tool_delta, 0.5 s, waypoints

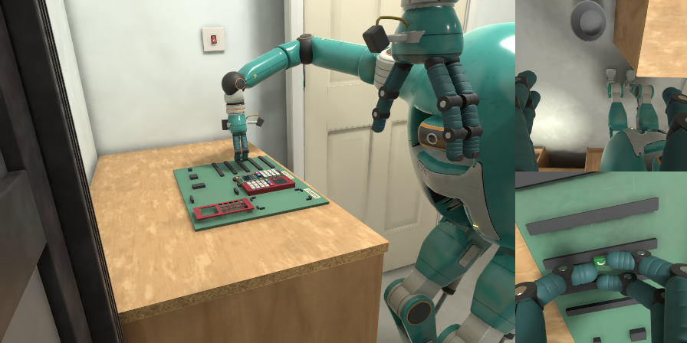R -72 326 1028, 2 100 -6, 21 -6 -98, 3, tips 0 -12 130, 12 13 131, -12 3 129. L 198 111 434, 0 100 0, -31 0 95, 126, tips 0 75 145, 12 -74 147, -12 -74 147. Base. Camera 354, -2 33 94, 100 5 0

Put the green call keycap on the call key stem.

R517594488500500500497t500503498i500495497m500500500 L500500500
